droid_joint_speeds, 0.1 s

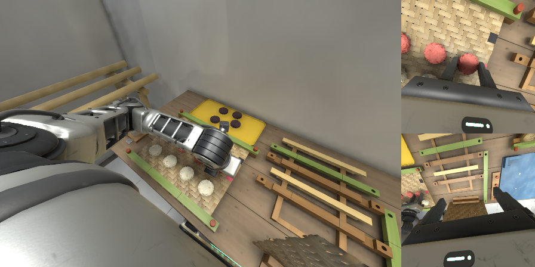R joints -23 133 42 104 -50 90 -141, 383 -265 1097, 0 0 -100, 0 -100 0, 110. L joints 54 36 -80 137 39 -104 90, 323 97 818, 37 0 -93, 0 -100 0, 46. Torso joints 352. Base. Head 31 49. Camera 107 41 1222, 57 34 -75, 52 -85 0

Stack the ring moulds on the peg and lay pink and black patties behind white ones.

[0.00, 0.00, 0.00, 0.00, 0.00, 0.00, 0.00, 0.00, -0.10, 0.03, -0.10, -0.06, -0.18, 0.12, -0.03, 0.59, 0.000, 0.000, 0.000, 0.00, 0.00, 0.00]
